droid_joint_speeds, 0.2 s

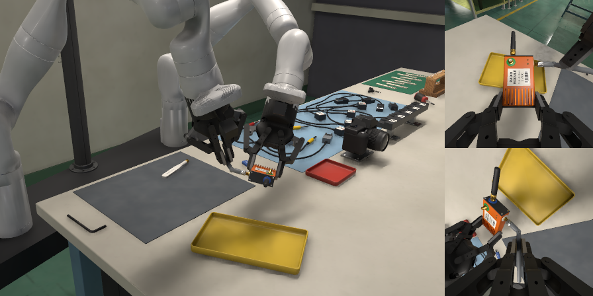R joints -138 -36 -118 82 -52 81 -11, 567 -160 165, 12 32 -94, -55 -77 -33, 7. L joints 1 46 -32 81 -32 35 70, 620 -73 114, 15 -74 -66, -93 -33 16, 49. Camera 973 -827 520, -48 78 -41, 85 53 2

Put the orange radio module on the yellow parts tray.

[-0.74, -0.07, -0.35, 0.07, -0.58, 0.49, 0.30, 1.00, -0.08, 0.04, -0.11, 0.08, -0.06, -0.11, 0.12, 0.54]
